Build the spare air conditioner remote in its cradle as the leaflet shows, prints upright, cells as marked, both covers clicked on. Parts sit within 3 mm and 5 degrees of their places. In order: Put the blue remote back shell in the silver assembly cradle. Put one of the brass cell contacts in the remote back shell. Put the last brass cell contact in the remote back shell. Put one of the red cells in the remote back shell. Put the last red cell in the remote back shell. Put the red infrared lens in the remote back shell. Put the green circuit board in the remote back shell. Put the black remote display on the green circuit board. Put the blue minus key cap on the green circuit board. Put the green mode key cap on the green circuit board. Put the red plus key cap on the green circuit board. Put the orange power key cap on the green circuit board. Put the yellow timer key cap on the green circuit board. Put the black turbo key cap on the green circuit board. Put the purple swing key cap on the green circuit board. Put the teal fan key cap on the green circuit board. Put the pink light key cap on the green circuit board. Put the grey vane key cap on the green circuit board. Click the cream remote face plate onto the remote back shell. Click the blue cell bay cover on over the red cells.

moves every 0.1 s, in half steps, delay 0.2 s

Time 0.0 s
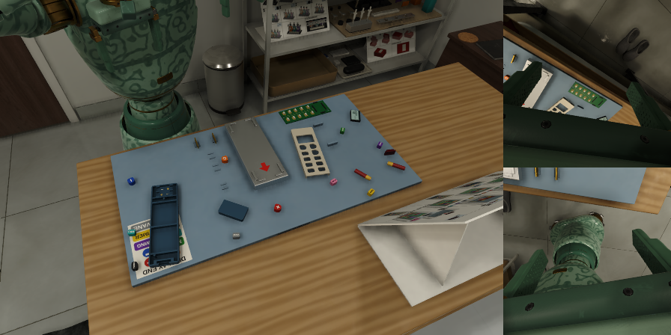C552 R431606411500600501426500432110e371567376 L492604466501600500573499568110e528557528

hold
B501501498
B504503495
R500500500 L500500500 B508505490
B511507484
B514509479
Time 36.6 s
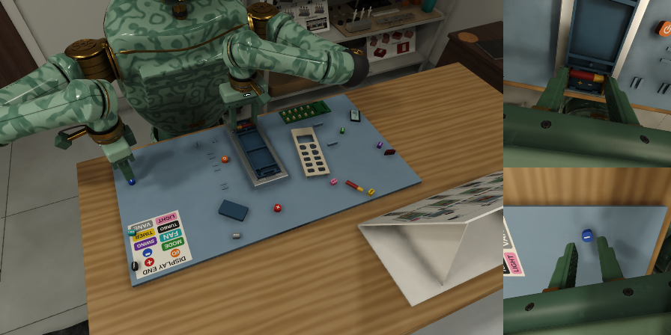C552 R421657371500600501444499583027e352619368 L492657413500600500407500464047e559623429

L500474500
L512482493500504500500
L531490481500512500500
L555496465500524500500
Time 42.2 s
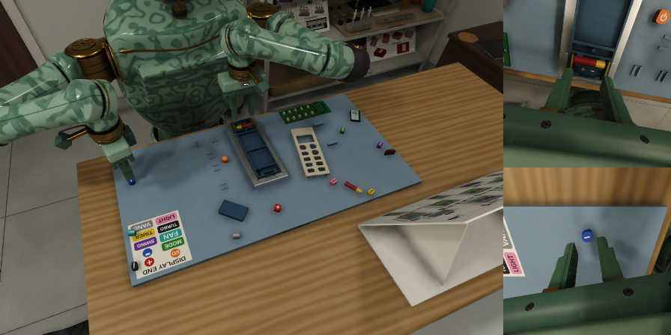C552 R421656371500600501444499583027e352619368 L491653416500600499407499464036e558620429

L500504500500500500500
hold
hold
L500484500500500500517
L506470498500502500500
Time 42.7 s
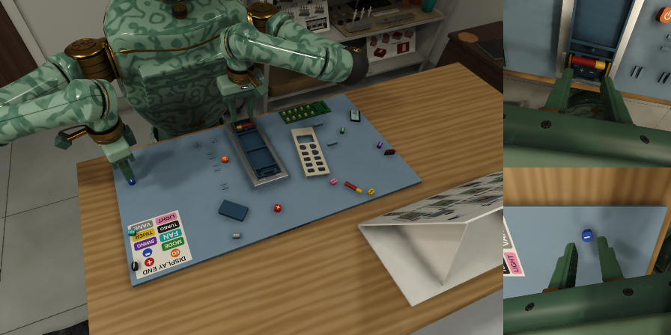C552 R421656371500600501444499583027e352619369 L490655416499600499407499464036e558622429

L523472487500510500500
L545482472500518500500
L570490453500528500500
L587496442500536500500
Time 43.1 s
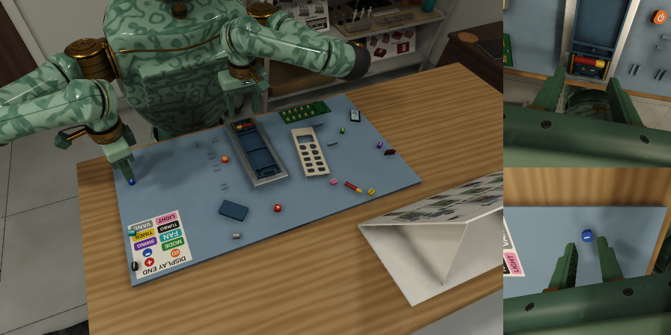C552 R421656371500600501444499583027e352619369 L492650415500600499406499467053e559618430

L595498437500540500500
L597498436500540500500
L599498435500540500500
L598498433497540499500
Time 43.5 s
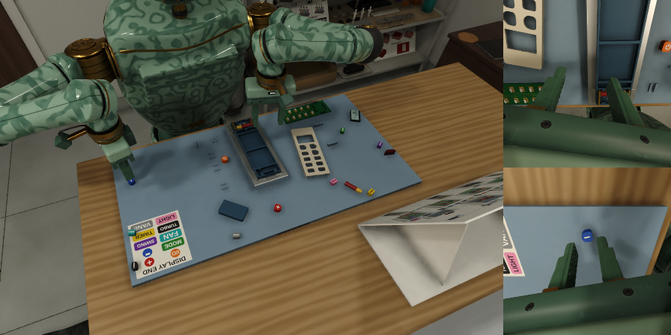C552 R421656371500600501444499583027e352619369 L510649403499600500400499492053e568613442

L598498433497542499500
L598498433497542499500
L598496433497540499500
L598498433497540499500
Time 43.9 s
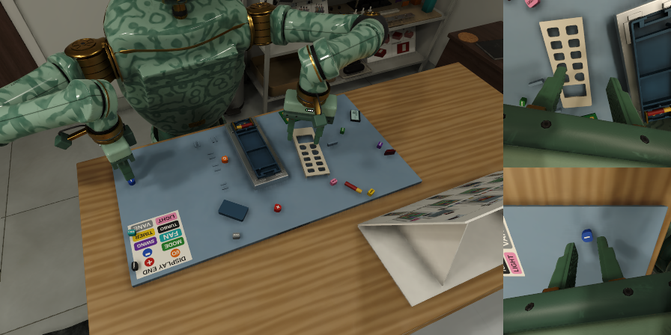C552 R421656371500600501444499583027e352619369 L532649389499600501403499522053e571608448

L594504437497540497500
L585508443497536497500
L562514456499526496500
L540516471499516496500
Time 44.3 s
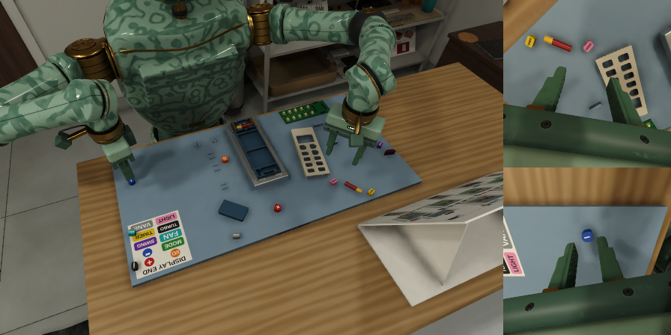C552 R421656371500600501444499583027e352619369 L553650375500600501414499550053e568605444

L518512486497508499500
hold
hold
hold
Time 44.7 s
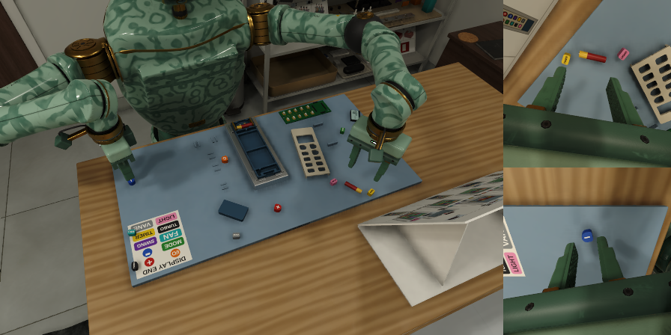C552 R421657370500600501444499583027e352619369 L563653368500600500422500562053e565606440

hold
L492492497500500500494
L486488492
L481502490
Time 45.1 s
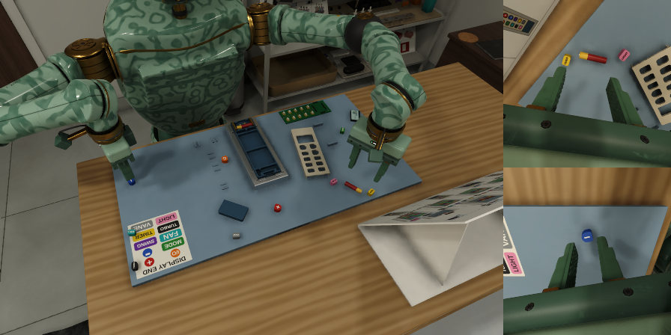C552 R421656371500600501444499583027e352619369 L563653368501600500422501562053e565606440

L481520490
L487526494500502500500
L495522498
L498512501
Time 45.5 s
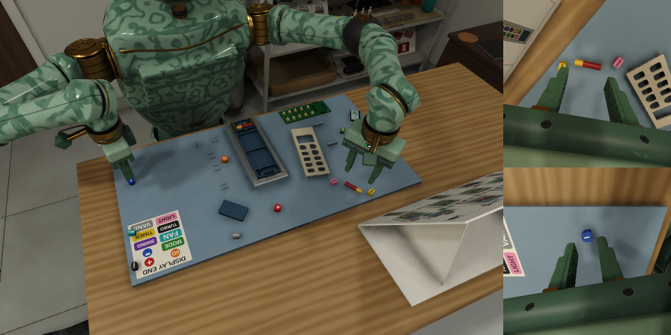C552 R421656371500600501444499583027e352619369 L560654366501600500422501562047e564607438

hold
hold
L501508502
L501518502500498500500
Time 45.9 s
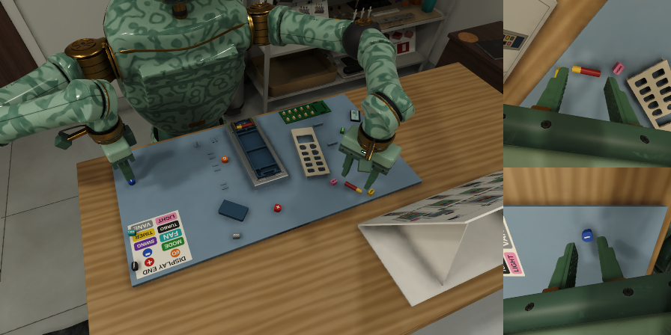C552 R421656371500600501444499583027e352619369 L559657366501600500422501563047e564608438

L501528502
L501530502e506524500
L499524503e505520502
L499518503e504514499
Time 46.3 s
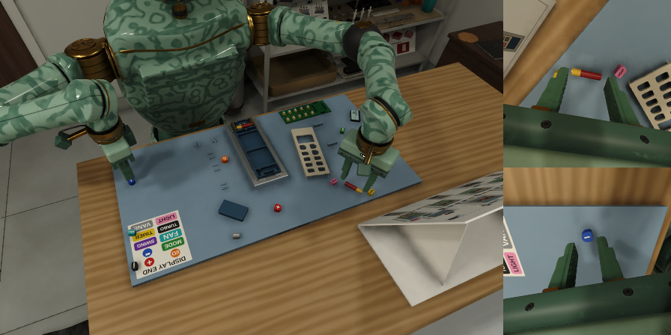C552 R421657371500600501444499583027e352619369 L559661366501600500422501562047e565610438

L498510501
L500506500500500500489
hold
hold
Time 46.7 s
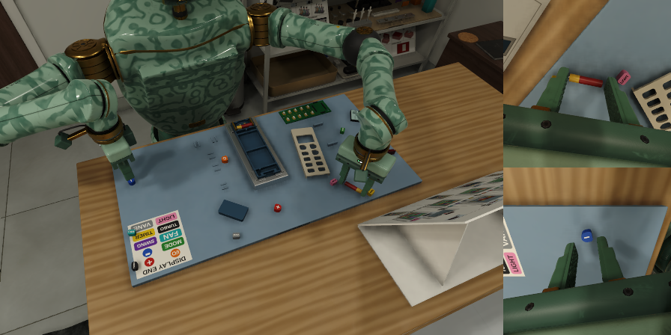C552 R421657371500600501444499583027e352619368 L559665366501600500422501562047e565614438

L499500503
L499498503
L500484500500500500490
L500466500
L499444503
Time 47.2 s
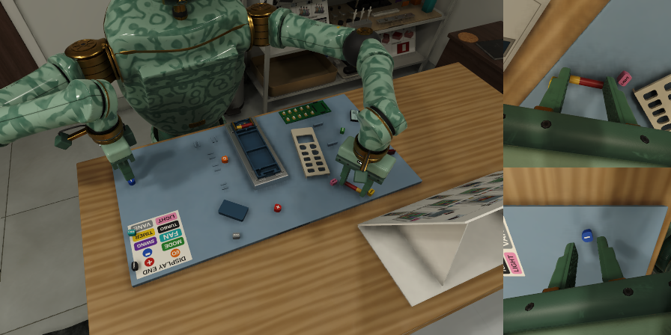C552 R421657371500600501444499583027e352619368 L559666366501600500422501562043e566614438

L494430507499498498500
L481444516500492500500
L462470528502484499500
L438490546502474499500
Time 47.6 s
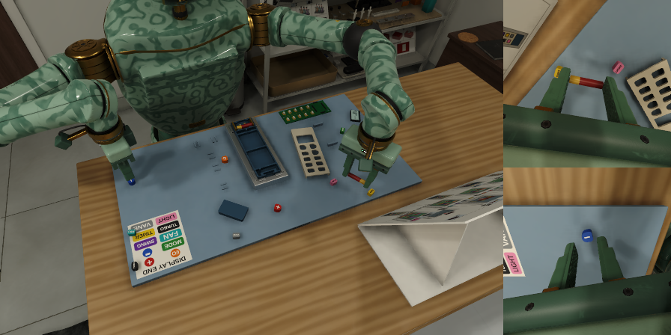C552 R421656371500600501444499583027e352619368 L559655366501600500421501562043e564608438

L416496561501464502500
L407500571501458502500
L404500572503458501500
L404500572503458501500
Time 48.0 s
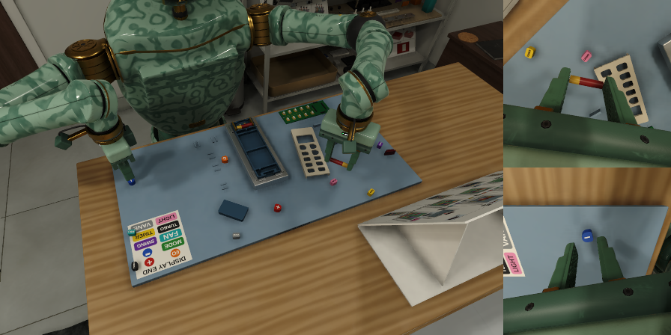C552 R421657371500600501444499583027e352619368 L546651375501600499411501546043e568607443

L404500572501458502500e502526495
L402502573501458502500
L402502573503458503500
L401500571503456501500
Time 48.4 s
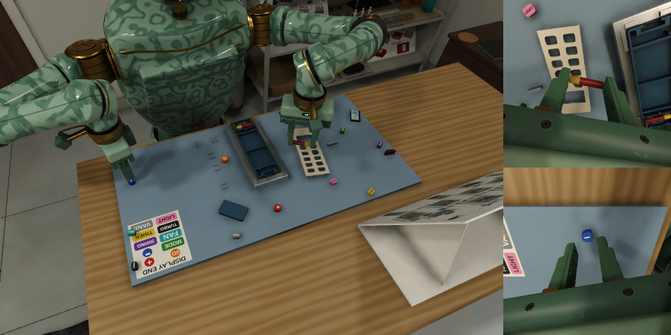C552 R421656371500600501444499583027e352619368 L526651390501600499401501516043e570611445

L403500570501458502500
L410502567501460502500
L420502559501464502500
L441504542500474500500
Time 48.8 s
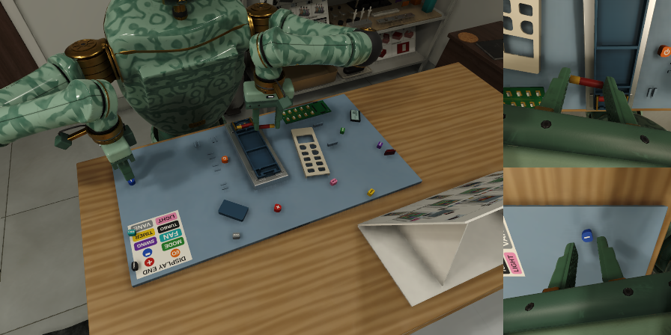C552 R421656371500600501444499583027e352619368 L504651405500600499401500484043e566615438

L465508525502486499500
L484514513503494501500
L495516504
L498510501
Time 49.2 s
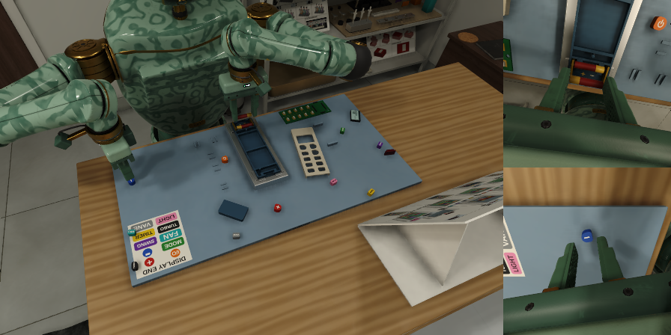C552 R421656371500600501444499583027e352619368 L492652415500600499406500465043e558618429

hold
hold
L501500502
hold
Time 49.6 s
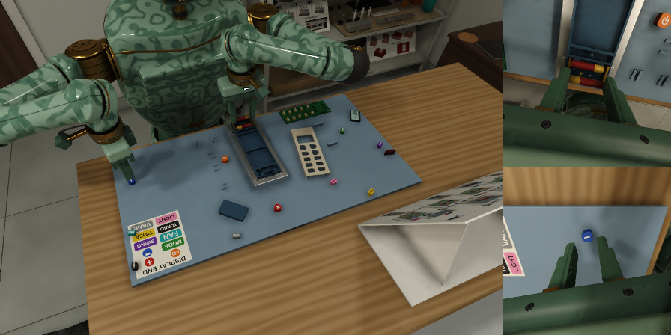C552 R421656371500600501444499583027e352619368 L491654415500600500407500464043e558621429

L501504502498498501500
L501508502
L501508502500498500500
L498508501
L498508501
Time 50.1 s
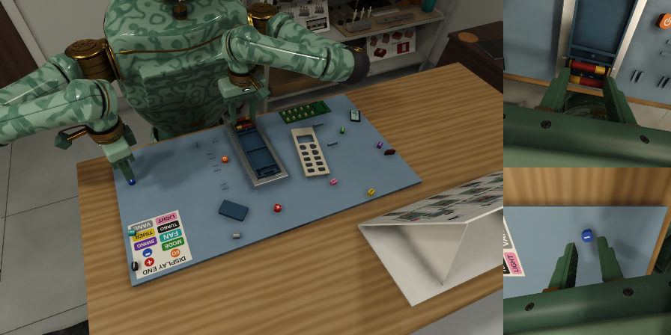C552 R421656371500600501444499583027e352619368 L491656415499600499407499463043e559622429

L501506502
L501504502
hold
hold
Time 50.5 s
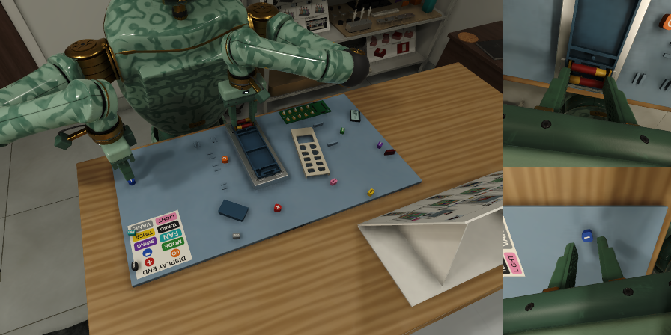C552 R421656371500600501444499583027e352619368 L491658415499600499407499463043e559623429

hold
L498498501500500500514
L498498501500500500504
hold
hold
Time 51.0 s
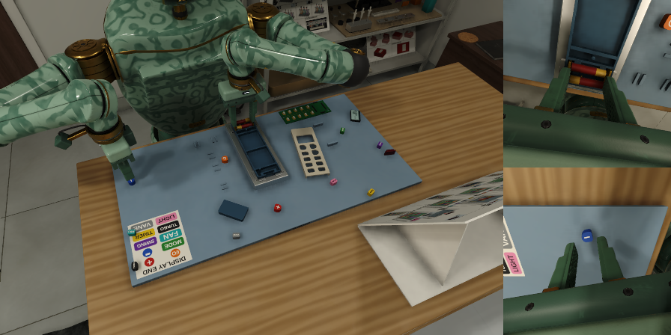C552 R421656371500600501444499583027e352619368 L491658415499600499407499463045e559623429

L501490502
L501476502
L501470502
L500472500e497488497
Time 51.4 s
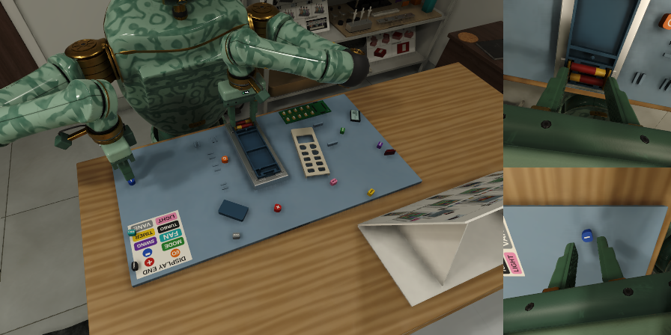C552 R421657371500600501444499583027e352619368 L491657415499600499407499463047e559622429

L514480499500494500500
L536492494500486500500
L568498488500474500470
L600498480500462500500
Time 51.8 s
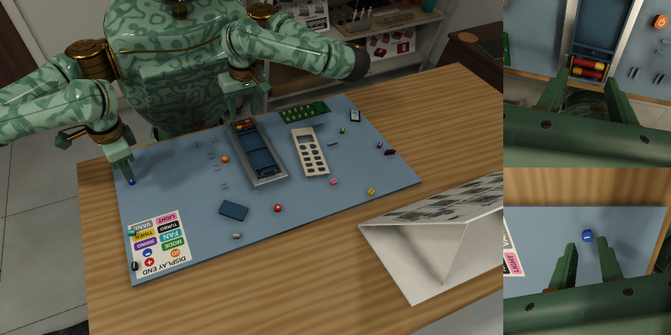C552 R421657371500600501444499583027e352619368 L492651415499600499408499461047e559620430

L620498477500452500500
L628498475499448498500
L630498475499448498500
L632498474499448498500
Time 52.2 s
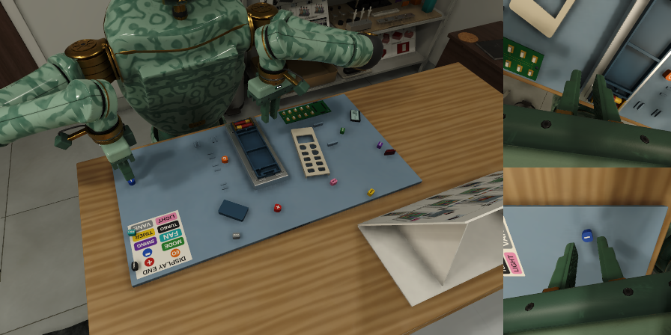C552 R421656371500600501444499583027e352619368 L512651411499600499422499438017e571619446

L633500473499450498500
L633498473499450498500
L632498474499448498500
L633498473499446498500
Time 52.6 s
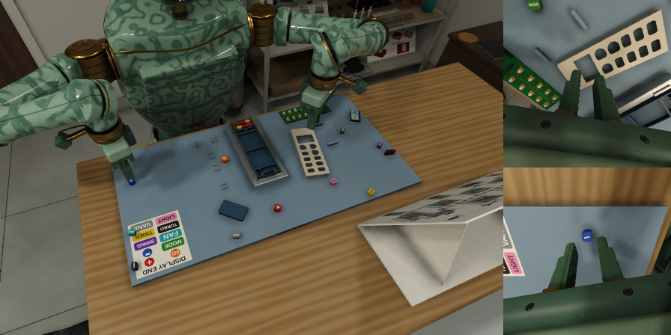C552 R421656371500600501444499583027e352619368 L541651405499600500451499413017e579619463

L633498473501448497500
L630498475501450497500
L613504477499456496500
L588514483499466496500
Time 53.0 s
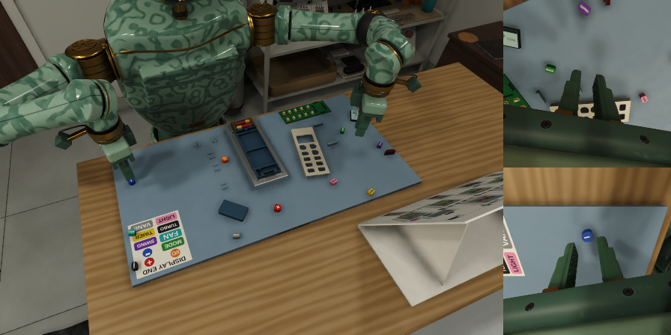C552 R421656371500600501444499583027e352619368 L570651400499600500487500401017e580617468

L556522489499478498500
L525522492499490498500
L506516498
L500508500
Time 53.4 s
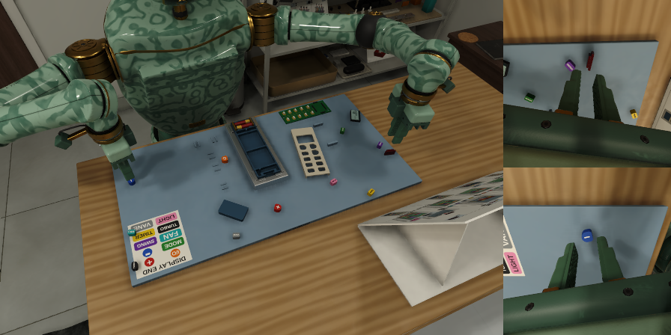C552 R421656371500600501444499583027e352619368 L589654396500600501513501401017e579618465

L500500500499500498500
hold
L498498501
L498504501
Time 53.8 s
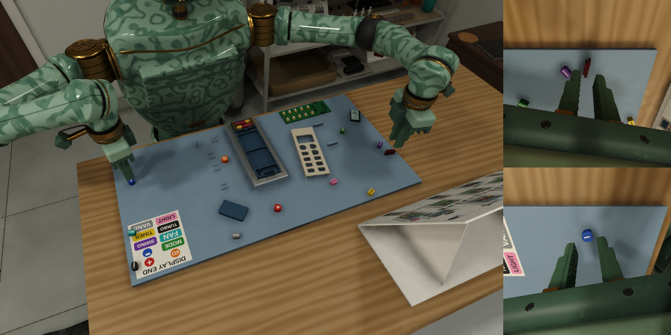C552 R421656371500600501444499583027e352619368 L590656396501600500515500401017e579619465

L499514503
L499524503
L499530503
L498528501
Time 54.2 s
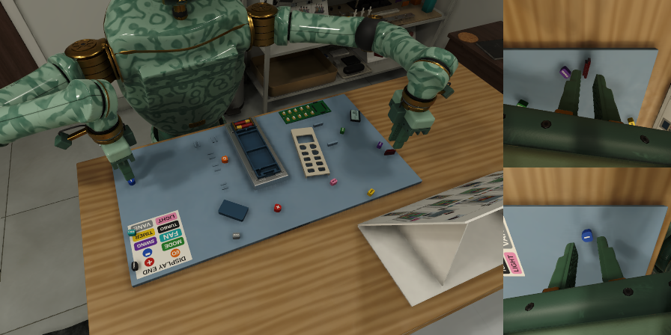C552 R421656371500600501444499583027e352619368 L590658396501600500514500401017e579620465

L498522501
L498514501
L498508501
L499504503500500500483
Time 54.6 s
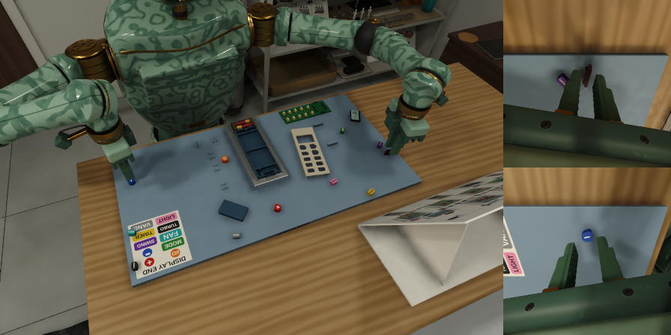C552 R421656371500600501444499583027e352619368 L590664396501600500515500401017e580623466

hold
hold
L500498500
L500490500
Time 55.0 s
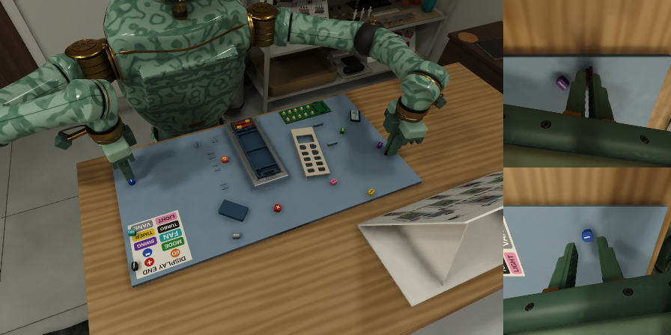C552 R421656371500600501444499583027e352619368 L590665396501600500514500401006e580624466

L498476501
L498454501
L498434501
L487436499500512500500
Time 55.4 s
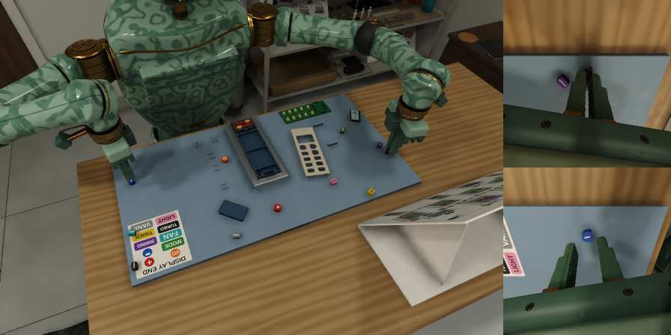C552 R421657371500600501444499583027e352619368 L590663396501600500515500401006e580623466

L469458493500534500500
L443480486500560500500
L414492478500586500500
L397498472500606500500
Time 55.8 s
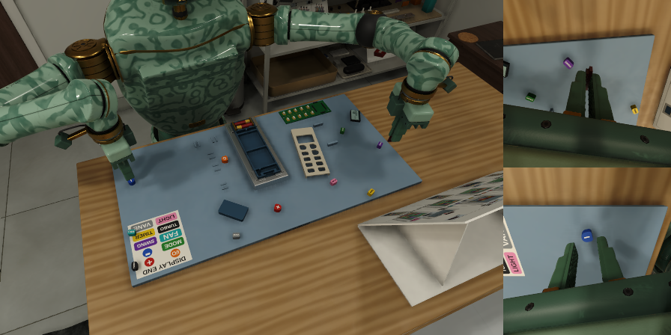C552 R421656371500600501444499583027e352619368 L587651395501600500503500400006e579616464

L389500469500614500500
L387500469500614500500e481496452
L387498469498614501500
L387498469499616503500
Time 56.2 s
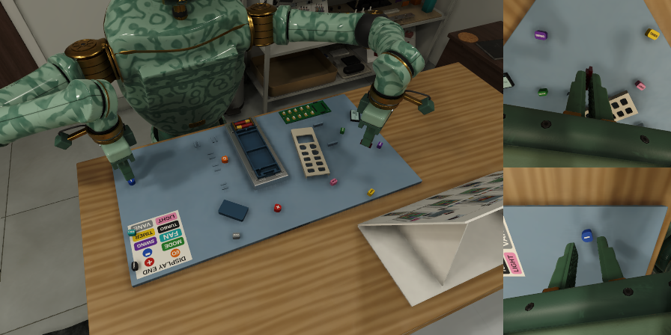C552 R421657371500600501444499583027e352619368 L566651389501600500434501425006e576613458

L387500469501616502500
L387500469500616500500
L389498469500616500500
L391498470499612503500
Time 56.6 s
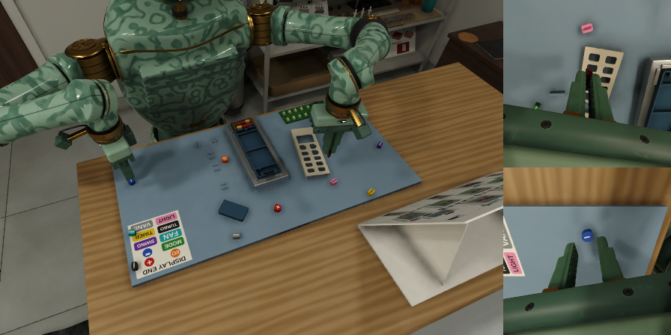C552 R421656371500600501444499583027e352619368 L541651382501600500400501502006e570611446

L394500471499608503500
L411504475499592503500
L437512482498566501500
L464520491500538500500
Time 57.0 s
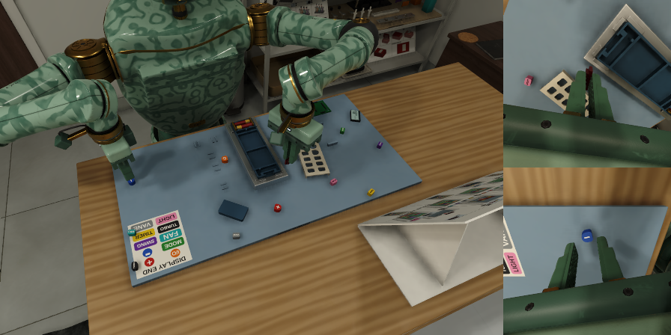C552 R421657371500600501444499583027e352619368 L518651376501600500436501576006e559606433

L486524497
L496516500
L500506500498500501500
hold
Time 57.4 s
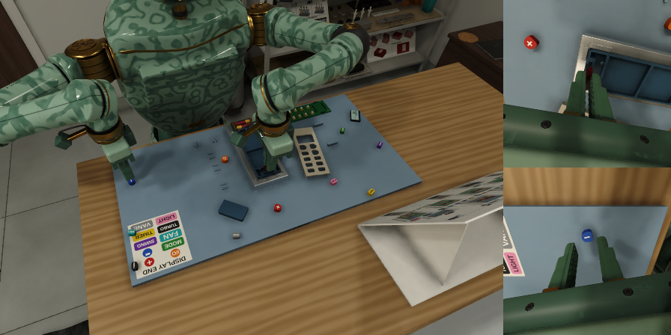C552 R421657371500600501444499583027e352619368 L508655373501600500464500593006e554607428

hold
L499502503
L499506503
L501506502
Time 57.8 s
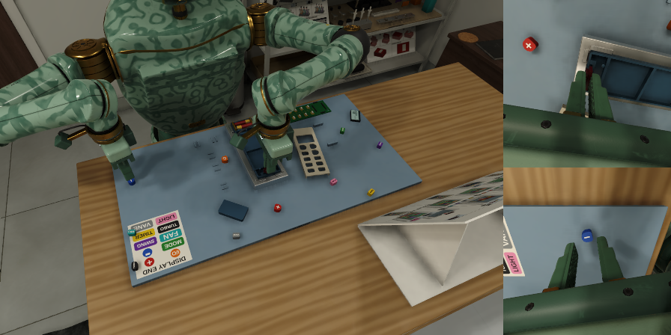C552 R421656371500600501444499583027e352619368 L508656373501600499464501593006e554607428

L501506502
L500506500
L500506500
hold
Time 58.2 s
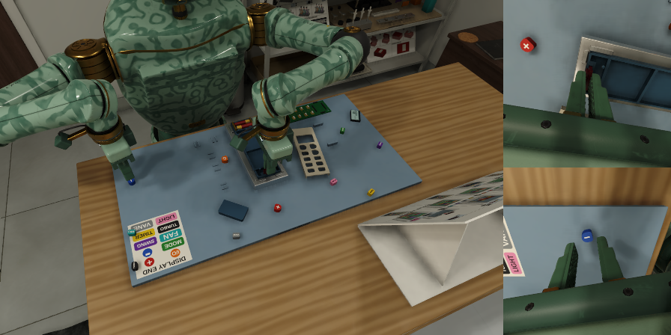C552 R421657371500600501444499583027e352619368 L508657373501600499464501593006e555608428

hold
hold
L499502503
L499504503
L500504500
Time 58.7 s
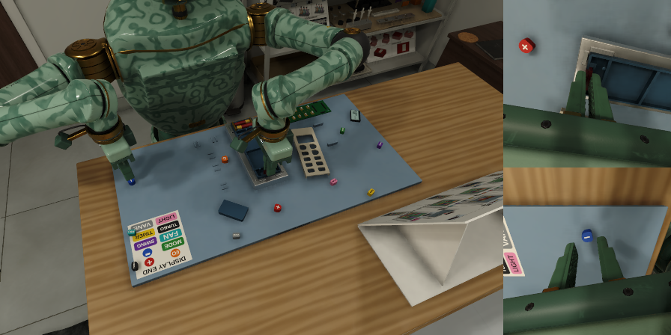C552 R421656371500600501444499583027e352619368 L508658373501600499464501593006e555609428

L500502500501500502500
hold
L501500502500500500515
L499500503500500500505
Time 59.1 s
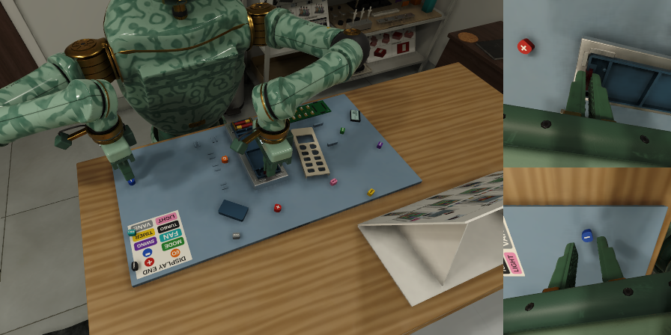C552 R421656371500600501444499583027e352619368 L508659373500600500464501593006e555610427

hold
hold
L500496500
L500482500
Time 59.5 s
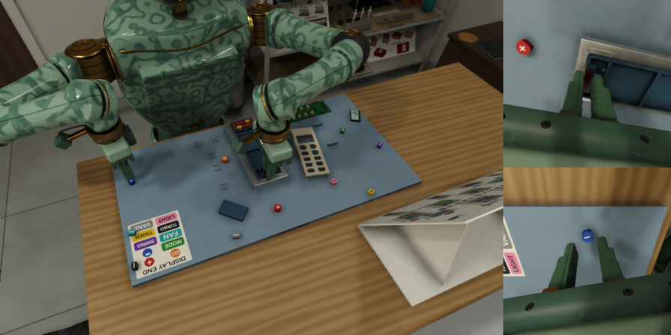C552 R421657371500600501444499583027e352619368 L508660373500600500464500593011e555610428

L499468503
L499462503
L501464504500496500500e500486504
L508478516500478500500e510500509
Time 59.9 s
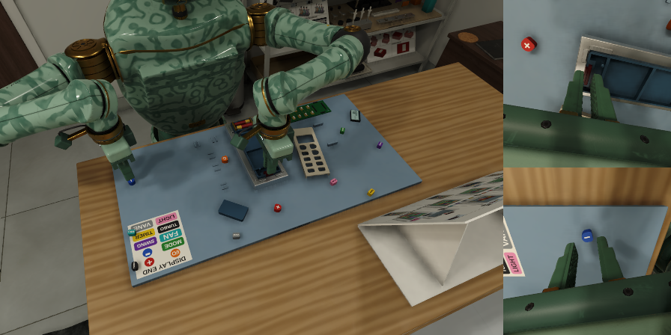C552 R421656371500600501444499583027e352619368 L508655373500600500464500593011e555608428

L516492530499458498540
L526498550499432498540
L533500569502410499535
L539500577500400500500
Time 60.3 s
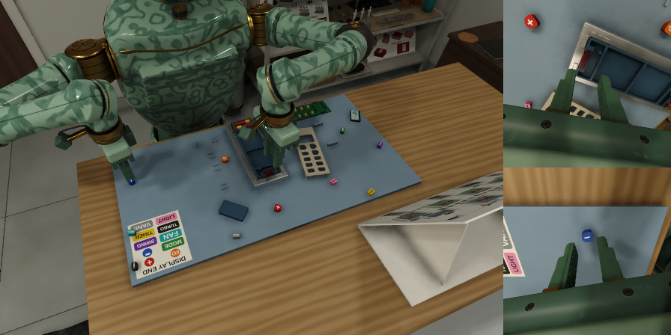C552 R421657370500600501444499583027e352619368 L511651377501600499444501583044e557607430

L540500579500396500500
L540500579503394501500
L540500579503394501500e541532561
L540500579502394499500e538532564
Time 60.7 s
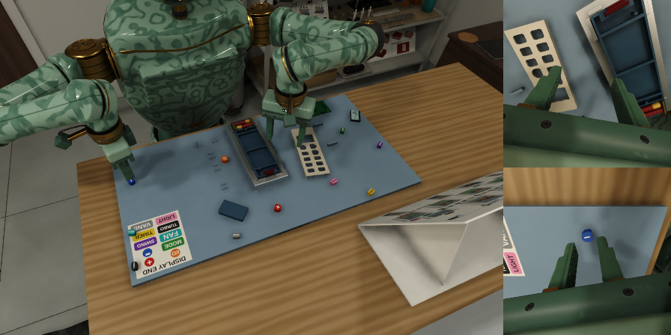C552 R421656371500600501444499583027e352619368 L519651394500600499402501522064e568611442

L540500579502394499500e533528569
L540498579503394501500e528526571
L540500579503394501500
L542502578503394501500
